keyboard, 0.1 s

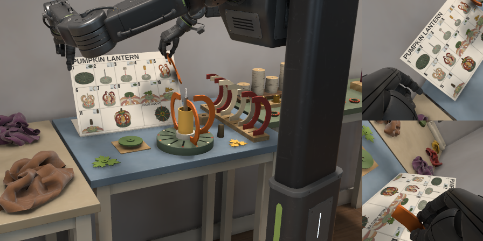R -43 397 1787, -10 96 28, -94 0 -35, 2, tips 14 33 105, 20 49 106, 5 47 106, -9 36 47, -18 35 43. L -344 361 1476, 0 100 0, 10 0 -100, 45, tips 13 0 104, 13 -79 105, 6 -37 62, -8 -34 55, -18 -32 50. Base. Camera 1472, 0 35 94, 100 -1 0

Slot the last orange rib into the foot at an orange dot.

R> a3 r4 s11 q4 x2 thumb -1 0 0
